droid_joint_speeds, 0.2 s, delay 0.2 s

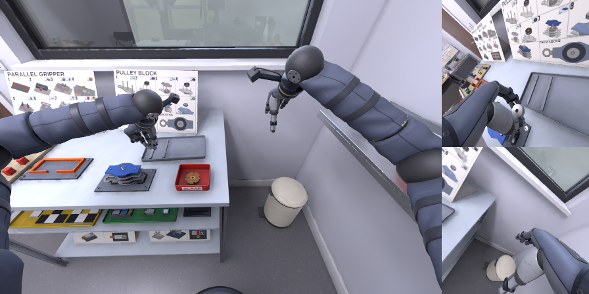R joints 87 29 -63 92 -124 95 -126, 619 -112 203, 0 0 -100, 100 0 0, 96, tips 15 -12 123, 21 106 124, 4 106 125, -13 107 122, -28 104 102. L joints 97 52 -93 107 61 -106 111, 546 317 111, 1 0 -100, -47 -88 0, 22, tips 16 -26 124, 24 -64 125, 6 -64 125, -10 -42 56, -22 -42 51. Torso joints 631. Base. Camera 134 9 490, 74 8 -66, 11 -99 0

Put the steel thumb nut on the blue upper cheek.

[-0.01, -0.01, -0.01, -0.01, -0.01, -0.01, -0.01, 0.00, 0.000, 0.000, 0.000, 0.000, 0.000, 0.000, 0.000, 0.000, 0.000, 0.000, 0.000, 0.000, 0.000, 0.000, 0.000, 0.20, 0.50, -0.18, 0.38, 0.12, -0.14, 0.28, 0.92, 0.000, 0.000, 0.000, 0.000, 0.000, 0.000, 0.000, 0.000, 0.000, 0.000, 0.000, 0.000, 0.000, 0.000, 0.000, 0.003, 0.000, 0.000, 0.00]
